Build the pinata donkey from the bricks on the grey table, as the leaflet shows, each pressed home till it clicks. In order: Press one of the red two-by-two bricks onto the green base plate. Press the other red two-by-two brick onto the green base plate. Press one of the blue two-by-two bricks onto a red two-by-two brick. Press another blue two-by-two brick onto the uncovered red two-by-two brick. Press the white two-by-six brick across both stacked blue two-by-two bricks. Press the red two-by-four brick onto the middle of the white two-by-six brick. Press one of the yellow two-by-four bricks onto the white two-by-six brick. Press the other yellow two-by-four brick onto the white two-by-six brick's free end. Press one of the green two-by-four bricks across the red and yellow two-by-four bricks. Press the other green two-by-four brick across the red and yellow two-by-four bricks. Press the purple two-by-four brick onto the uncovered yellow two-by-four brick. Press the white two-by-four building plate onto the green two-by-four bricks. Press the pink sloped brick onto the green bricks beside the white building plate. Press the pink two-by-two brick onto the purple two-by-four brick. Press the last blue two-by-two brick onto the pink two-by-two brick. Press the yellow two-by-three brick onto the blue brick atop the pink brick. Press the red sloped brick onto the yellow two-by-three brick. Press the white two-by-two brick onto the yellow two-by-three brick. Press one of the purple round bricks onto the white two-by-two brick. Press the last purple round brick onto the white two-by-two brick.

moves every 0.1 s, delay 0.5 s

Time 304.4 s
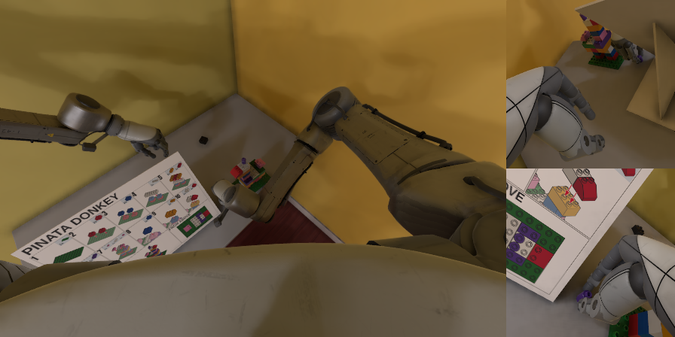C560 R470672313500600500436500577003t516536634i519562636m507547572r489545564e553582336 L413637343500600500402500482014t515471634i517428636m507453580r489456571e358529286

R510477491499481500500e513468507
R511478491500481500500e513467506
R512481491500481500500e513470504
R512482491500481500500e514471503
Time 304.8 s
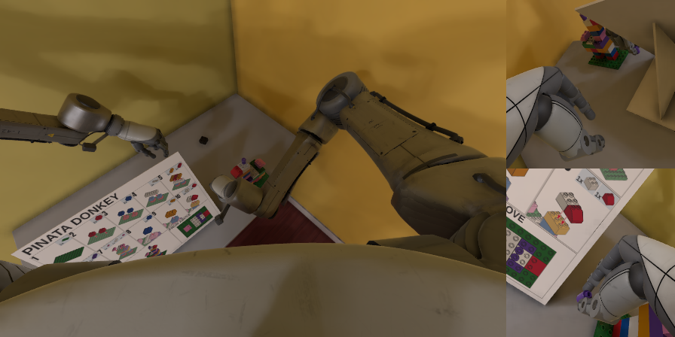C560 R471661312500600501429500570003t516536634i519562636m507548569r489546561e554573340 L413637343500600500402500482014t515471634i517428636m507453580r489456571e358530286

R513483492499481500500e514470502
R514484493499481500500e512470501
R514484493499481500500
R513483494500481500500
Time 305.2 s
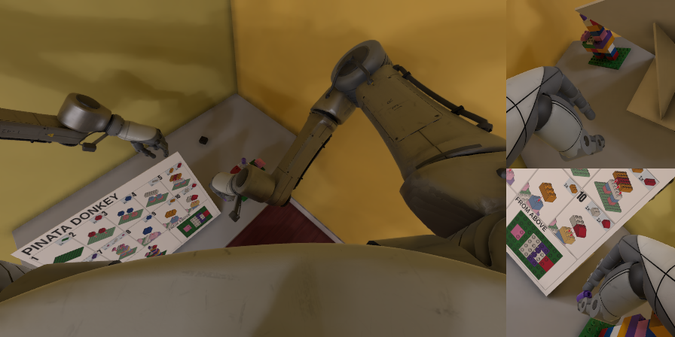C560 R474651309500600501412500548003t516536634i519562636m507549568r489546560e559559343 L413637343500600500402500482014t515471634i517428636m507453580r489456571e357530286

R513483497500482500500
R514483498499482500500
R514483500499481500500
R514483503499481500500
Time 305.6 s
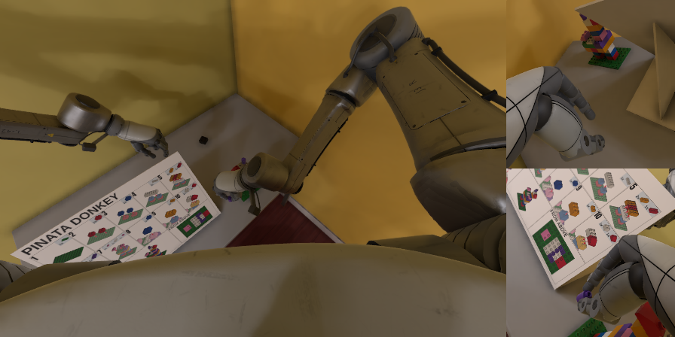C560 R480644306500600501402500522003t516536634i519562636m507549568r489546560e565546344 L413637343500600500402500482014t515471634i517428636m507453580r489456571e357529285

R513483506500481499500
R512483509500481499500
R510483512499481500500
R509483515499481500500
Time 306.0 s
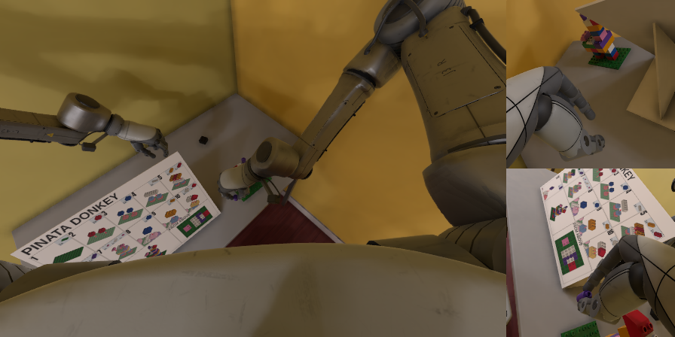C560 R485637304499600501400500495003t516536634i519562636m507549568r489546560e570534343 L413637343500600500402500482014t515471634i517428636m507453580r489456571e357529285

R508483519500481500500t505518494
R507484523500482499500t505518494
R504485530500485499500t505518494
R502485536500489500500t505518494
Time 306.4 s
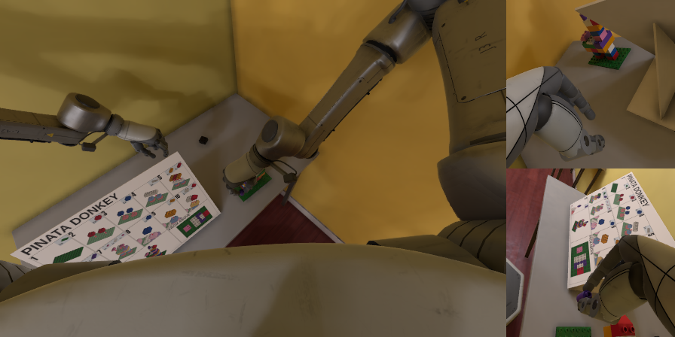C560 R490629306500600501406500467003t516536634i519562636m507549568r489546560e573522340 L413637343500600500402500482014t515471634i517428636m507453580r489456571e357529285

R501491533500494500500t505518494
R500499526t505518494
R500502514t505518494
Rt506518494
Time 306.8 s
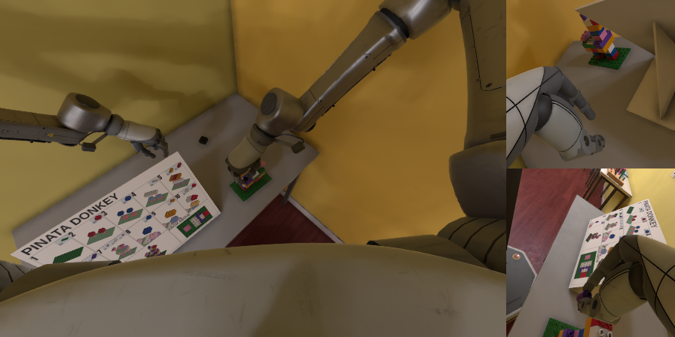C560 R493622314499600500419500442003t516536634i519562636m507549568r489546560e574512338 L413637343500600500402500482014t515471634i517428636m507453580r489456571e357529285

Rt506518494
Rt506518494
R501500499t506518494
Rt506518494
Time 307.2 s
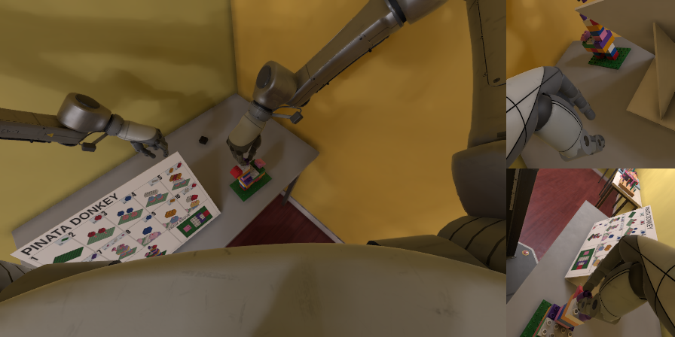C560 R493619328500600500425500434003t516536634i519562636m507549568r489546560e573510337 L413637343500600500402500482014t515471634i517428636m507453580r489456571e357529285

Rt506518494
R501500499t506518494
Rt506518494
Rt506518494
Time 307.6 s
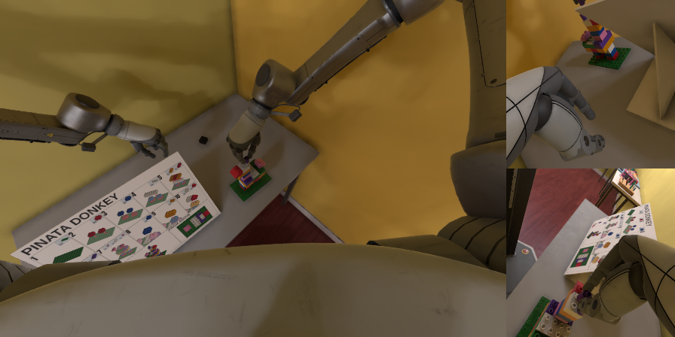C560 R493619329500600500425500434003t516536634i519562636m507549568r489546560e572511337 L413637343500600500402500482014t515471634i517428636m507453580r489456571e357529285

Rt507518494
Rt507518494
R501500499500500501500t507518494
R503503499500500503500t507518494
R503506499500500504500t507518494
R503510499t507518494
R501512500t507518494
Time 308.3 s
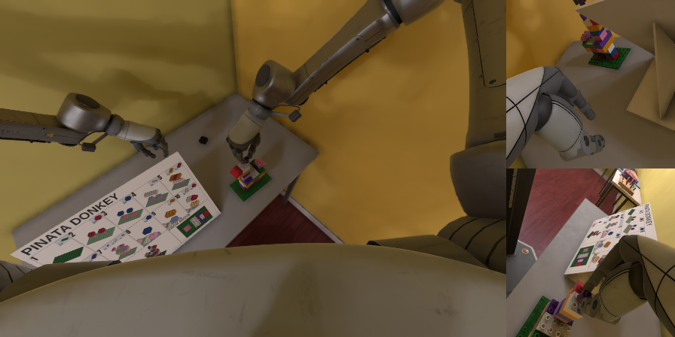C560 R493620329500600500425500434003t516536634i519562636m507549568r489546560e572511337 L413637343500600500402500482014t515471634i517428636m507453580r489456571e357529285

R499511500t507518494
R499508500t508518494
R500506500t508518494
R501504499t508518494
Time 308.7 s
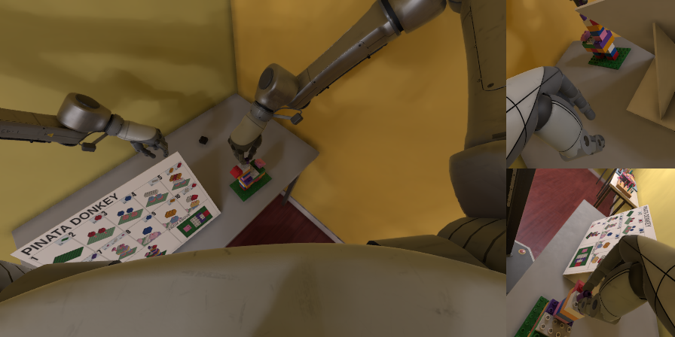C560 R493622329496600500425497434003t516536634i519562636m507549568r489546560e575514338 L413637343500600500402500482014t515471634i517428636m507453580r489456571e357529285

R502502499t508518494
Rt508518494
Rt508518494
Rt508518494
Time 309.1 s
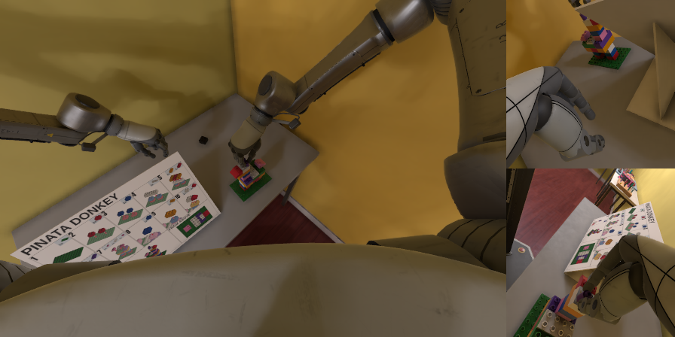C560 R493626330496600500425497434003t516536634i519562636m507549568r489546560e574518339 L413637343500600500402500482014t515471634i517428636m507453580r489456571e357529285

R501501499t508518494
R501504499t508518494
R501505499t509518494
Rt509518494
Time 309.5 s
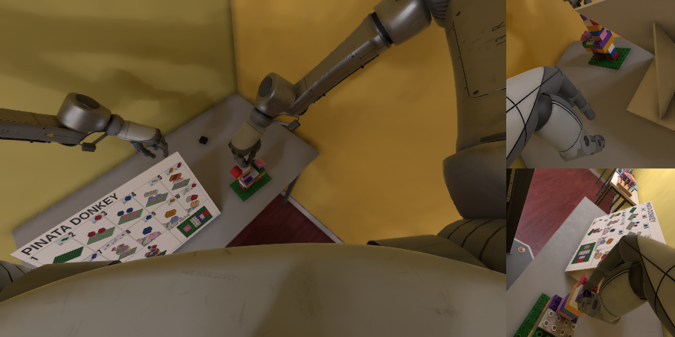C560 R493627330496600500425497434003t516537634i519563636m507549568r489546560e574519340 L413637343500600500402500482014t515471634i517428636m507453580r489456571e357529285

Rt509518494
Rt509518494
Rt509518494
R502502499t505510497i500490496
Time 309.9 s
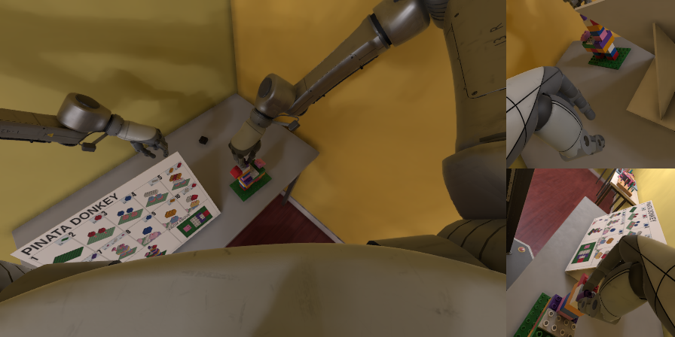C560 R493627330496600500425497434003t516537634i519562636m507549568r489546560e574520340 L413637343500600500402500482014t515471634i517428636m507453580r489456571e357529285

R502500499t500501500i500499500
R501499499t500499500i501500500
Rt500499500i501500500
Rt500499500i500500499
Rt500499500i500501500
R501495499501500500500t499496500i499504500
R501486499502500498500t499492499i499510499m500499505r500498505
R500475497t498490499i498511499m500499504
R499464493501500499500t498489500i498511500m500499508r500499506
R498459485t498489500i499510500m500499508r500499506
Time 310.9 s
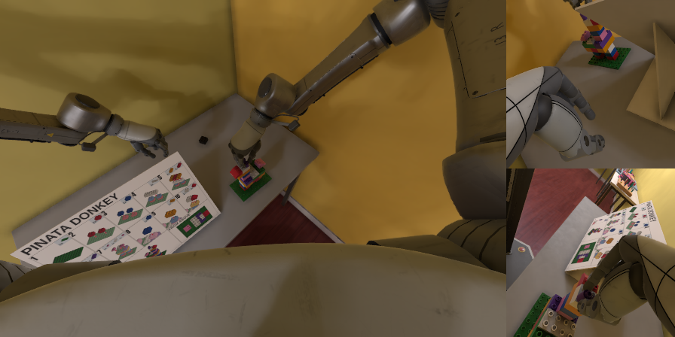C560 R493627330496600500425497434006t516535634i519565636m507549568r489546560e574519340 L413637343500600500402500482014t515471634i517428636m507453580r489456571e357529285

R495462473i500507500m500500506r500499506
R492471463t500497500m500500504
R490481458i500502500
R490489460
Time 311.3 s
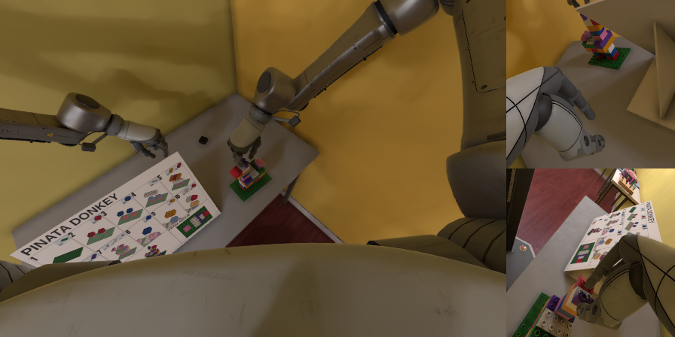C560 R493622330498600502425499434016t515528634i518573635m507548571r489545564e573513338 L413637343500600500402500482014t515471634i517428636m507453580r489456571e357529285

R492494468
R496497479
R500499490
R501499497
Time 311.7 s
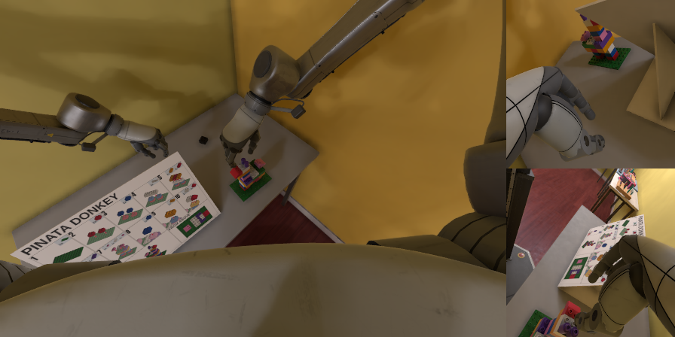C560 R490607320498600503425500434031t513518634i517583635m507547579r489543571e573500333 L413637343500600500402500482014t515471634i517428636m507453580r489456571e357529285

hold
hold
hold
hold
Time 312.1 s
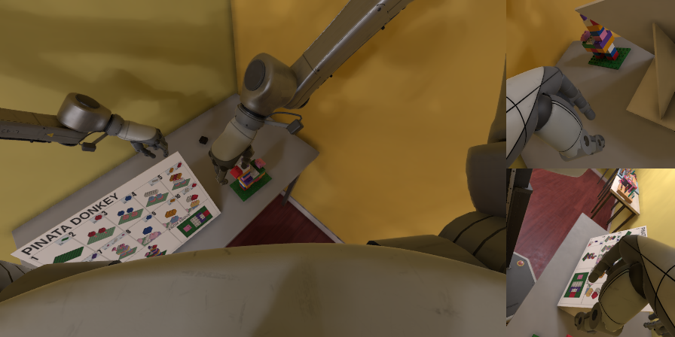C560 R487604307498600502425500434031t513518634i517584635m507547580r489544571e569496332 L413637343500600500402500482014t515471634i517428636m507453580r489456571e358529286

R501499498
hold
hold
hold
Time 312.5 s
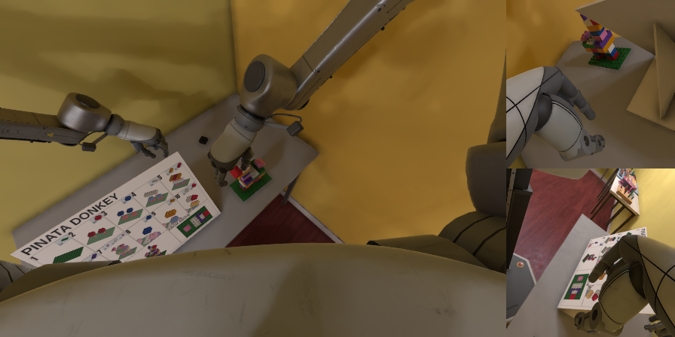C560 R487604306498600502425500434031t513518634i517584635m507547580r489544571e568496332 L413637343500600500402500482014t515471634i517428636m507453580r489456571e357529285

hold
hold
hold
hold
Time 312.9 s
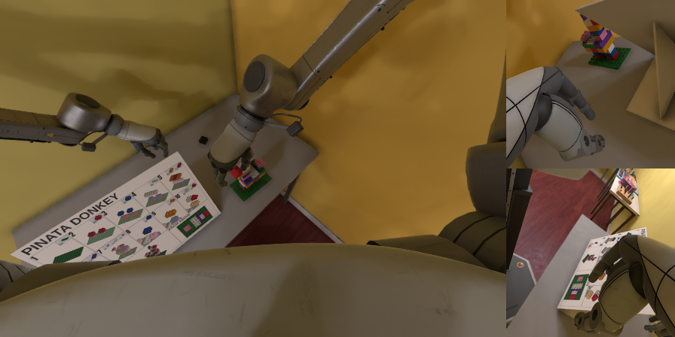C560 R486603306498600502425500434031t513518634i517584635m507547580r489544571e568496332 L413637343500600500402500482014t515471634i517428636m507453580r489456571e357529285

hold
hold
hold
hold
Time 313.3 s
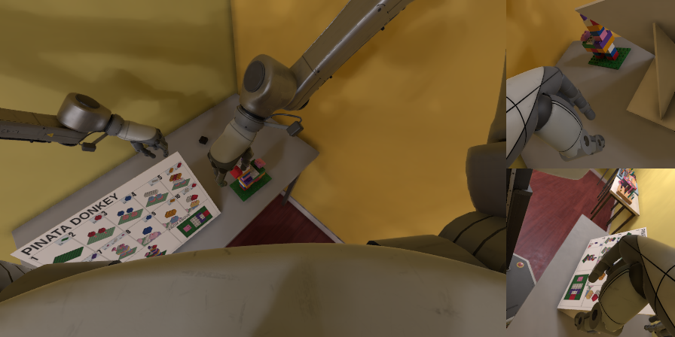C560 R486603306498600502425500434031t513518634i517584635m507547580r489544571e568496332 L413637343500600500402500482014t515471634i517428636m507453580r489456571e357529285

done
